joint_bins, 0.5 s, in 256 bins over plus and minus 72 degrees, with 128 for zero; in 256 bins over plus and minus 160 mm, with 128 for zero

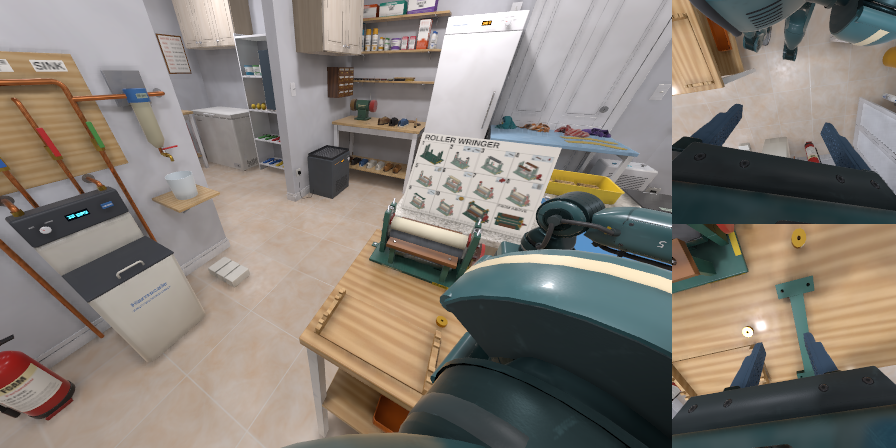R joints 79 143 -90 130 -88 79 56, 104 -520 149, 0 -1 -100, -93 -36 0, 54. L joints 153 38 -101 113 -34 98 -106, 260 124 447, 0 0 -100, 0 100 0, 110. Torso joints 414. Base. Head -39 34. Camera 99 -55 540, 64 -51 -57, -62 -78 0

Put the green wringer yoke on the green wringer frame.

128 132 124 132 125 125 127 126 128 128 128 128 128 128 128 255 128 128 128 128 128 128
